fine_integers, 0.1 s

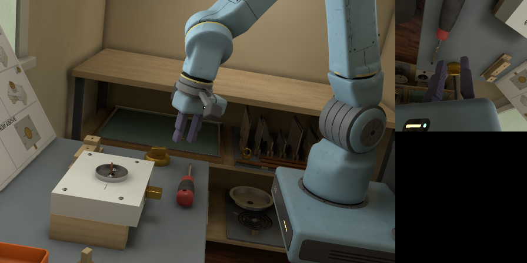R 436 166 112, 12 3 -99, 76 63 11, 24. Camera 413 990 411, -1 -95 -33, -99 -4 16
43580,16601,11226,12961,27490,1167,2408

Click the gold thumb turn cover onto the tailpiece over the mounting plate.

44030,14271,11625,9361,28468,1484,2407
